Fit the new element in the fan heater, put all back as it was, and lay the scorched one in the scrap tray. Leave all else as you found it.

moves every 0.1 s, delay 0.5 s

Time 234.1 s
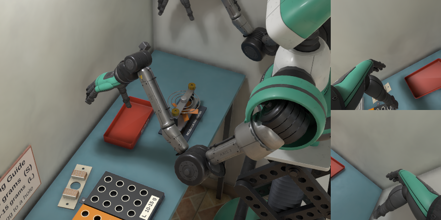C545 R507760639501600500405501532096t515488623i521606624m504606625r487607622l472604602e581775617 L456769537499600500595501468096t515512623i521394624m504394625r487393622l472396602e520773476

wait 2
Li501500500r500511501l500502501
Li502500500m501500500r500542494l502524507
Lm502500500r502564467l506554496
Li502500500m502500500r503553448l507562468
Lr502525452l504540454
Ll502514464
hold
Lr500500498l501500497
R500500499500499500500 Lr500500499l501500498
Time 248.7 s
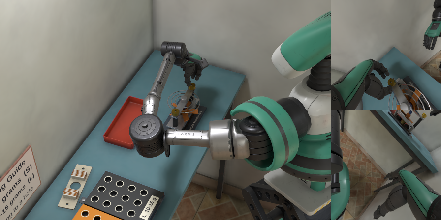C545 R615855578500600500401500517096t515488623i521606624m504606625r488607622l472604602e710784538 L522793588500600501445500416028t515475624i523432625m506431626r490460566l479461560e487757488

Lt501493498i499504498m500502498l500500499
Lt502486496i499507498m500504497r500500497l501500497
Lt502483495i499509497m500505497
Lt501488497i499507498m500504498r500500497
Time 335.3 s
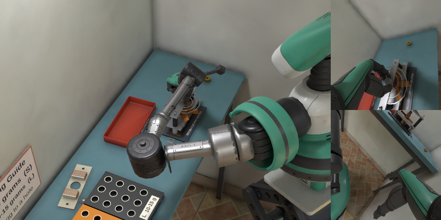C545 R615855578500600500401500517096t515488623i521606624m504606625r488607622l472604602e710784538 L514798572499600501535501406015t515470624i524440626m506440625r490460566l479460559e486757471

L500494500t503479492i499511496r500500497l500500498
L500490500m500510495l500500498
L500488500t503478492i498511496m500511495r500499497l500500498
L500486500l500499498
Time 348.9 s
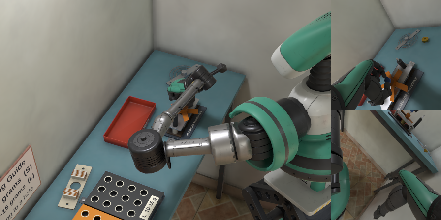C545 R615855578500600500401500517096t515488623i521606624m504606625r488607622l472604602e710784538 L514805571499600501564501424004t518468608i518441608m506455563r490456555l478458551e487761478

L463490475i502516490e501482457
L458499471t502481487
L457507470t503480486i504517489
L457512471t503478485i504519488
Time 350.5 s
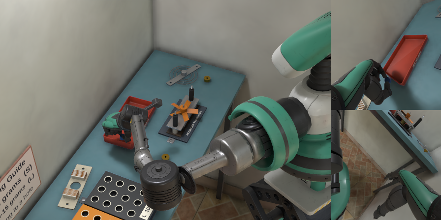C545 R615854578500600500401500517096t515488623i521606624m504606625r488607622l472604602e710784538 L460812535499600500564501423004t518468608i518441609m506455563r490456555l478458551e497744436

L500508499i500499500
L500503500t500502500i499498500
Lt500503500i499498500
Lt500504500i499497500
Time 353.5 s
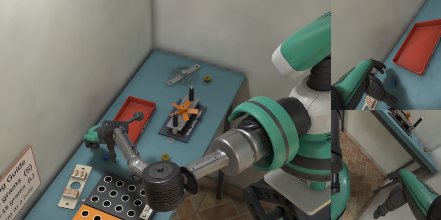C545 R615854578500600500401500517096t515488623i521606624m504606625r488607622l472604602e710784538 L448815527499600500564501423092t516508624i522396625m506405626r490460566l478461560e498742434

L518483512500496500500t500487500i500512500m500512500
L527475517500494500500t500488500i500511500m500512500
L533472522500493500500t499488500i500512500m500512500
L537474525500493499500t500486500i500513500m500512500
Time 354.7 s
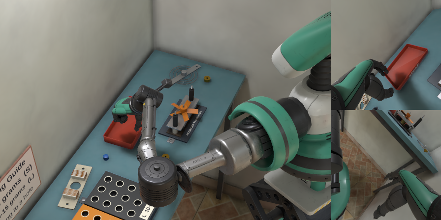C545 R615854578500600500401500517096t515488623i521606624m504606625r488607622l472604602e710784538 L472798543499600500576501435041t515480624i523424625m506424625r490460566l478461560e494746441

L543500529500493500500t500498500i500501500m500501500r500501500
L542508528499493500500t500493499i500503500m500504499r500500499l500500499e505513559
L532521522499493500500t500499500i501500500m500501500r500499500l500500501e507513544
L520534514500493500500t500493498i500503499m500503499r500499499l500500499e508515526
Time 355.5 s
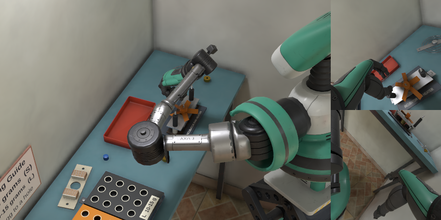C545 R615854578500600500401500517096t515488623i521606624m504606625r488607622l472604602e710784538 L509791568500600500589501454028t515474624i524431625m506432625r490460566l479461559e487757484

L500507500t500494500i500507500m500506500
Lt500499500m500501500
Lt501493498i499504498m500503498r500500499l500500499
Lt501486496i499506497m500506497r500500497l501500497
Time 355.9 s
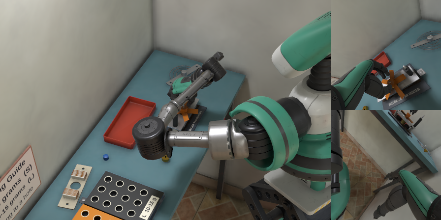C545 R615855578500600500401500517096t515488623i521606624m504606625r488607622l472604602e710784538 L514805572500600500591500459025t515473624i524432626m506433625r490460566l479461559e489763491

Lt502481494i498508497m500508497
Lm500508497r500500497
Li499509498r500500497l501500497
Lt501484495i499508497
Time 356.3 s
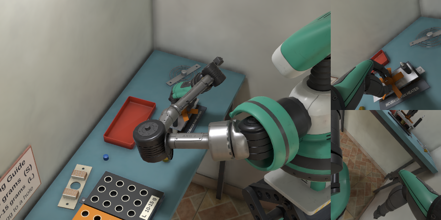C545 R615854578500600500401500517096t515488623i521606624m504606625r488607622l472604602e710784538 L514809572500600500591501459019t515472625i524437626m506437626r490460566l479461560e490765490

Lt501488497i499506498m499506498r500500497
L499495500r500500497l500500498
L499489500l500500498
L500480500t501486496r500499497
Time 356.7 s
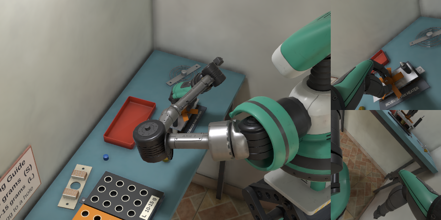C545 R615855578500600500401500517096t515488623i521606624m504606625r488607622l472604602e710784538 L514809572500600500591500459017t515470624i524438625m507437625r490460563l479461557e490765490

L500471500t501484495i499507498m500506497l500499498
L500465500t501485495e497485505
L500464499t501487497i499506499m500506498r499499499e496479505
L496466494500501500500t501488497i499506498l500499499e494476495
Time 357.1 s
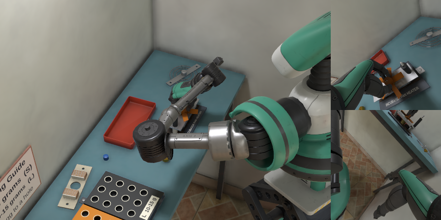C545 R615855578500600500401500517096t515488623i521606624m504606625r488607622l472604602e710784538 L514808572500600500591500459018t515471624i524438625m506437625r490460560l479461554e490764490

L490471487500502500500r499499499e494479484
L481481476500503500500
L474492466500504500500
L469500461500505500500r500498499l500499500
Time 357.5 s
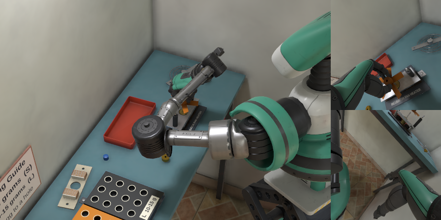C545 R615855578500600500401500517096t515488623i521606624m504606625r488607622l472604602e710784538 L514797572500600501591501459017t515470624i524438625m506437625r490459557l479460552e489760492

L469506460499505500500t501487496
L470510461499504500500t501485495i499507498m500507497
L471512461500504500500t502483495i498508498m500508497
L472515461500505500500m500509496
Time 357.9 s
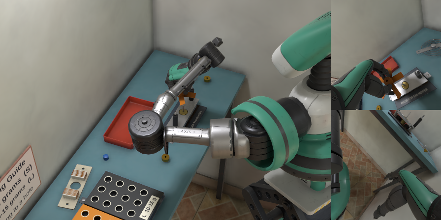C545 R615855578500600500401500517096t515488623i521606624m504606625r488607622l472604602e710784538 L510785566499600501590501457018t515470624i524438625m506437626r490459556l478459551e486752484

L473518461500505500500t502483495
L475523462500504500500i499509497
L477526464500504500500
L481531468500504500500
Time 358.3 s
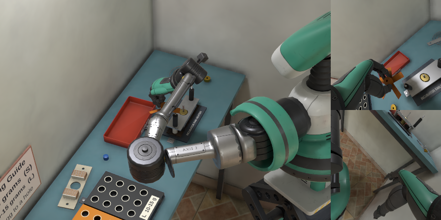C545 R615854578500600500401500517096t515488623i521606624m504606625r488607622l472604602e710784538 L496787549499600500587501451017t515470624i524438625m506437626r490457556l478458551e488749457

L484536472500504500500
L489538479500504500500e511496488
L494537487501504500500
L497529494501503500500
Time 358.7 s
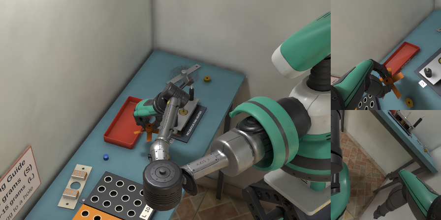C545 R615854578500600500401500517096t515488623i521606624m504606625r488607622l472604602e710784538 L485795532499600500583501444017t515470624i524438626m506437625r490457556l478458551e499741433

L499519498500502500500t502485496i498506498m499507497
L500511500t501494498i499503499m500503499
L500506500t500501500i500499500m500499500
L501503500t500501500
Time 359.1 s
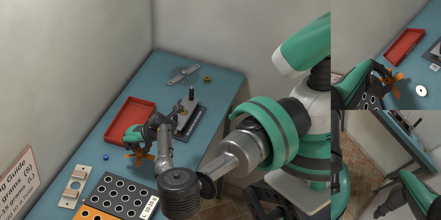C545 R615854578500600500401500517096t515488623i521606624m504606625r488607622l472604602e710784538 L478810520500600500579500439017t515470624i524439625m506437625r490457556l478458551e507736424

Lt500501500i500498500m500498500
Lt500502500i500498500m500498500
L500500500t500503500i500496500m500496500
Lt500503500
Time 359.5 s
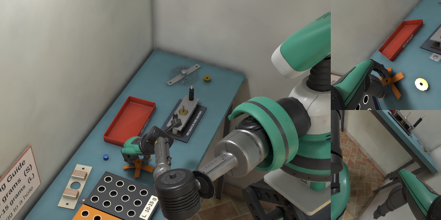C545 R615854578500600500401500517096t515488623i521606624m504606625r488607622l472604602e710784538 L477820518500600500577500436018t515470624i524438625m506437625r490457556l478458551e506737425

Lt500501500i500497500r500501502l500501501
Lr500502506l501502505
L500498500r500502505l500502504
L500495500r500501507l501502506
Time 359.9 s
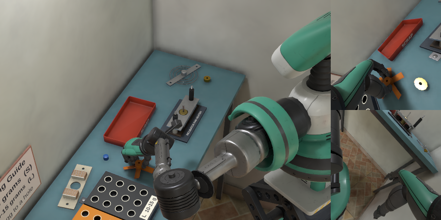C545 R615854578500600500401500517096t515488623i521606624m504606625r488607622l472604602e710784538 L477821518500600500577501436022t515473624i524436626m506435625r490457556l478458551e506738425

L500489500r500501505
L500484500t500498500i500502500m500502500r500501505l501500504
L503473505m500501500
L507463511500499500500t501493499i499504499m500503499r500500499l500499500
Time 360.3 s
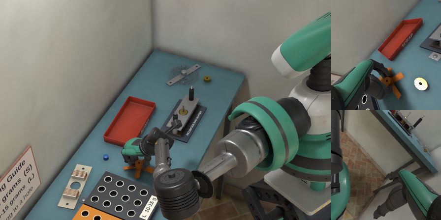C545 R615854578500600500401500517096t515488623i521606624m504606625r488607622l472604602e710784538 L477821518500600500577501436028t515475624i524432626m506432625r490458558l478459552e506738425

L514462521t500497500i500502500m500503500r500500501l500500501
L520468530500499500500t500496499i499503499m500503499r500500499l501500500
L523474537t500501500i500500501m500500501r500500501l501501501
L525479540499499500500m500501500
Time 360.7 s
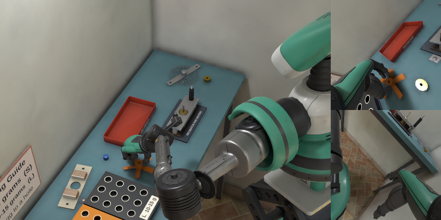C545 R615854578500600500401500517096t515488623i521606624m504606625r488607622l472604602e710784538 L477817518499600500577501436027t515475624i524432626m506432625r490460565l479461558e507736424

L525482541
L526484541500498500500m500501500
L526486541i500500499e477519556
L526488542500499500500e482515560
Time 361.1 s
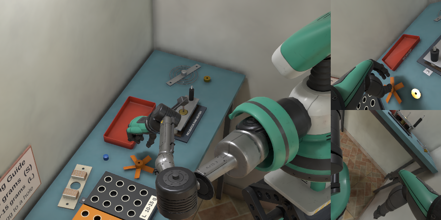C545 R615854578500600500401500517096t515488623i521606624m504606625r488607622l472604602e710784538 L483802527499600500578501437019t515470624i524436625m506435625r490460566l479461559e504738427

L527489543500499500500
L528490543500499500500
L528492542500499500500
L528494542500499500500
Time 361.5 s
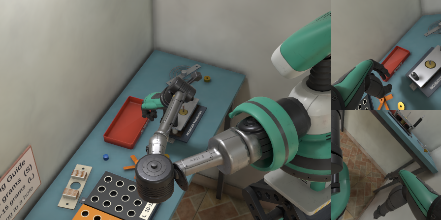C545 R615854578500600500401500517096t515488623i521606624m504606625r488607622l472604602e710784538 L494793544499600500579501439020t515471624i524435626m506436625r490460566l479461560e491748446

L528498543501499500500e510503556
L527502542501499500500e514501552
L522510534500499500500
L515519523
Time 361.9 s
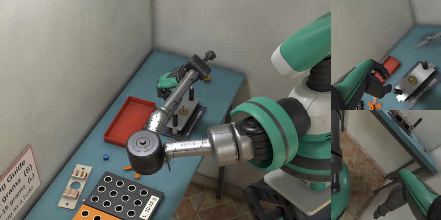C545 R615854578500600500401500517096t515488623i521606624m504606625r488607622l472604602e710784538 L505788563499600500581500441020t515471624i524435625m506436625r490460566l479461560e486754473

L508526512501499500500
L502529503
L500525500
L499518499m500502500
